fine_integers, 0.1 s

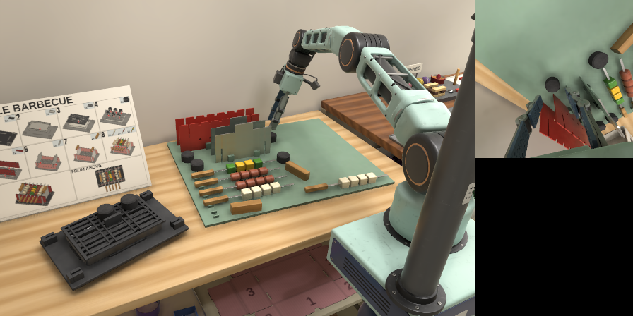R 745 -87 932, 13 28 -95, -89 46 1, 57. Base. Camera -366 589 1575, 76 -37 -53, -43 -90 1
74530,-8656,93241,-14914,24525,2439,5719,0,0,0

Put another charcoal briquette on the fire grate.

74672,-8654,92441,-14895,24509,2351,5718,13,-7,-1
